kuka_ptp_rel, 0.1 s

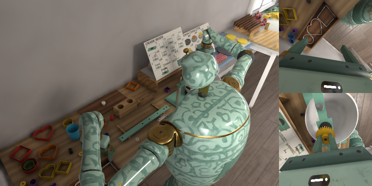R joints 124 82 -112 82 -127 119 49, 407 -578 1103, 0 1 -100, -100 0 0, 23. L joints 91 103 -69 137 -122 127 -70, 256 415 1118, 0 1 -100, -86 -50 0, 110. Torso joints 371. Base. Camera -276 655 1943, 56 -51 -65, -67 -74 0

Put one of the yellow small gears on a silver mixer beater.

R: PTP_REL {A1 -0.29, A2 0.09, A3 -0.02, A4 -0.12, A5 0.23, A6 -0.47, A7 0.06}
R: GRIP(0.0)
